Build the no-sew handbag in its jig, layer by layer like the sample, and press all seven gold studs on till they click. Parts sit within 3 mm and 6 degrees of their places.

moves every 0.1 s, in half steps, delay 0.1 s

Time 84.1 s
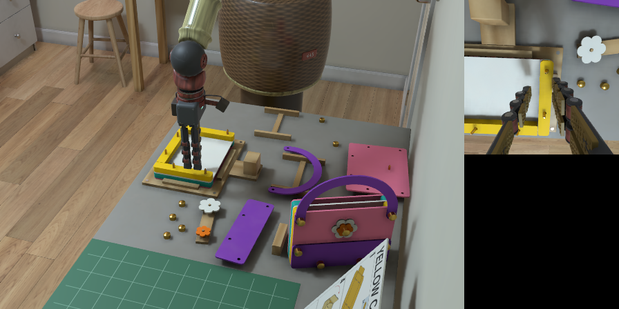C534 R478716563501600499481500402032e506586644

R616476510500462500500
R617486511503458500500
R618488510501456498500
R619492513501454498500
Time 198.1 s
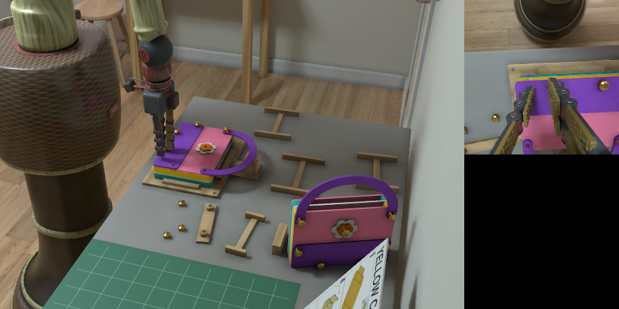C534 R455718577500600502529498596025e432549591

R497498497498500500500
hold
hold
hold
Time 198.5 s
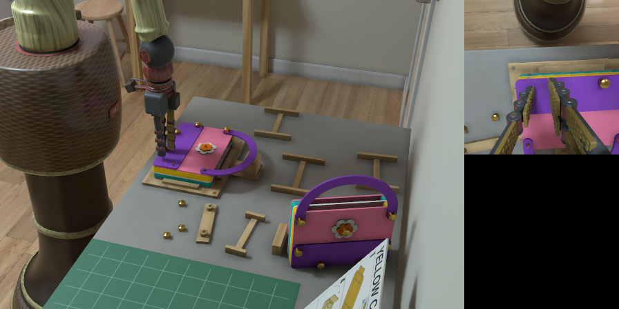C534 R456718576500600502529498596025e431548590

hold
hold
R494484499498500500509
R496468493
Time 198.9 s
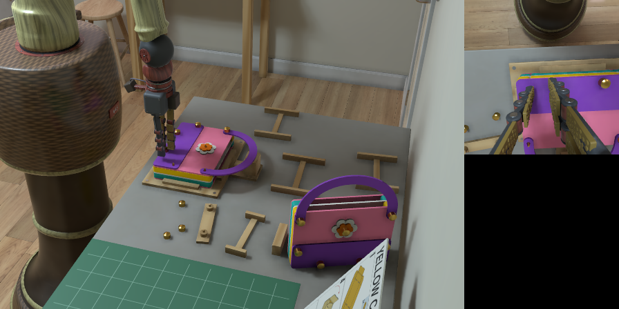C534 R456717576500600501529499596025e431548591

R511466467498500500500
R520478441
R528494420
R533504413498500500500
